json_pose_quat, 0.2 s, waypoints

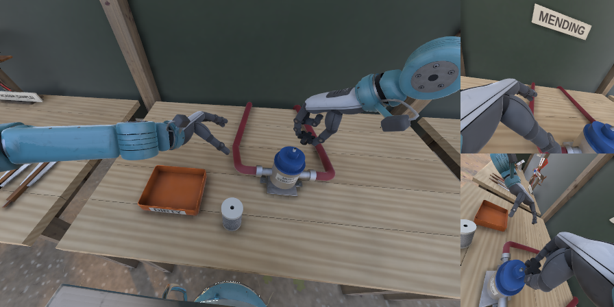R 482 -145 229, 1 6 -100, 59 81 5, 17, tips 15 24 124, 15 67 125, 7 45 64. L 502 65 192, 16 -80 -57, -98 -19 0, 96, tips 15 12 123, 21 -106 124, 4 -106 125. Base. Camera 152 10 523, 65 7 -76, 11 -99 0
{"right": {"position": [0.482, -0.145, 0.229], "rotation": [0.005, -0.309, -0.950, -0.030], "gripper": 0.017, "thumb": [0.015, 0.024, 0.124], "index": [0.015, 0.067, 0.125], "middle": [0.007, 0.045, 0.064]}, "left": {"position": [0.502, 0.065, 0.192], "rotation": [0.293, 0.685, -0.563, 0.358], "gripper": 0.096, "thumb": [0.015, 0.012, 0.123], "index": [0.021, -0.106, 0.124], "middle": [0.004, -0.106, 0.125]}, "base": [0.000, 0.000, 0.000]}

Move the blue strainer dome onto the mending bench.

{"right": {"position": [0.477, -0.182, 0.229], "rotation": [0.026, -0.397, -0.912, -0.101], "gripper": 0.002, "thumb": [0.016, 0.032, 0.123], "index": [0.016, 0.060, 0.123], "middle": [0.007, 0.044, 0.063]}, "left": {"position": [0.495, 0.011, 0.192], "rotation": [0.293, 0.682, -0.566, 0.358]}}
